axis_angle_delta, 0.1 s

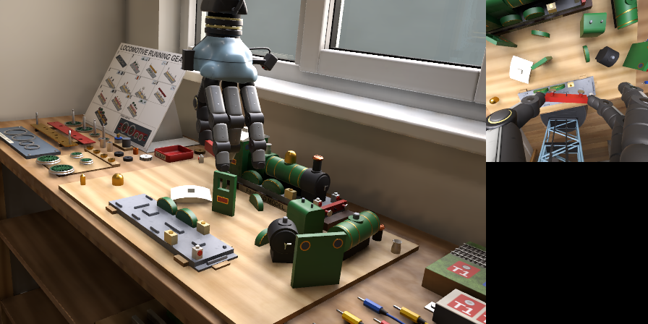R 603 -47 182, -1 0 -100, -6 -100 0, 76, tips 0 -52 176, 30 100 174, 0 47 178, -30 100 174. Camera 260 -745 397, 47 83 -30, 88 -47 7

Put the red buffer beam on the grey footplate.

position: -1.2 -3.1 -1.2; rotation: -0.02 0.01 -1.00 23.5; gripper: 6.1; thumb: 0.0 0.6 -0.1; index: 0.0 0.0 0.0; middle: 0.0 -0.9 -0.1; ring: 0.0 0.0 0.0
